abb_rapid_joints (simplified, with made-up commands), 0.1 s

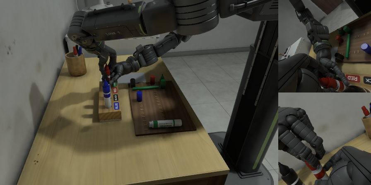R joints 19 16 -48 86 -36 -26 141, 571 19 828, 47 82 -33, 87 -50 1, 7, tips 13 26 104, 13 51 106, 6 38 52, -9 36 47, -19 35 43. L joints 75 12 -89 46 121 -76 -113, 570 19 873, 16 -16 -97, 69 72 -1, 16, tips 13 -24 104, 21 -53 106, 5 -52 105, -8 -35 48, -18 -35 43. Torso joints 734. Base. Camera 555 682 1195, -13 -83 -54, -99 16 -1
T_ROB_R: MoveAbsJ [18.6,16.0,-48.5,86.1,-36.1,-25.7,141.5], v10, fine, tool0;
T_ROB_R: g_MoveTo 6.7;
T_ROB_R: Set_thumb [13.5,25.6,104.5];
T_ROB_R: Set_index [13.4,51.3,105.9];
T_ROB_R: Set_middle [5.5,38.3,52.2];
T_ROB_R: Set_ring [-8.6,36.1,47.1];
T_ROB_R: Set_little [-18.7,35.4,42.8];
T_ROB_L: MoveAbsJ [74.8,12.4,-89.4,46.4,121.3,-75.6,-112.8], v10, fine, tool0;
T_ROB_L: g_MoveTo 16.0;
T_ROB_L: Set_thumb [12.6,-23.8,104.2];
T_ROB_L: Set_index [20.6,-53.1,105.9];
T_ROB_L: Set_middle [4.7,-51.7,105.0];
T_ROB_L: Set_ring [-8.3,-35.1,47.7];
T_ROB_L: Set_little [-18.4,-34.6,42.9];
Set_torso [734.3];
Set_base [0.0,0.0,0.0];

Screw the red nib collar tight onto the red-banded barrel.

T_ROB_R: MoveAbsJ [18.4,16.1,-48.4,86.2,-36.1,-25.7,141.5], v10, fine, tool0;
T_ROB_R: g_MoveTo 0.0;
T_ROB_R: Set_thumb [14.7,43.9,98.2];
T_ROB_R: Set_index [16.4,31.8,97.8];
T_ROB_R: Set_middle [5.5,37.8,52.7];
T_ROB_R: Set_ring [-8.7,36.1,46.9];
T_ROB_R: Set_little [-18.5,35.5,42.8];
T_ROB_L: MoveAbsJ [75.5,18.4,-92.1,57.9,120.5,-62.4,-92.6], v500, fine, tool0;
T_ROB_L: g_MoveTo 17.9;
T_ROB_L: Set_thumb [12.6,-22.3,104.2];
T_ROB_L: Set_index [20.2,-54.1,106.0];
T_ROB_L: Set_middle [4.7,-52.1,104.9];
T_ROB_L: Set_ring [-8.4,-34.6,47.7];
T_ROB_L: Set_little [-18.0,-34.2,43.1];
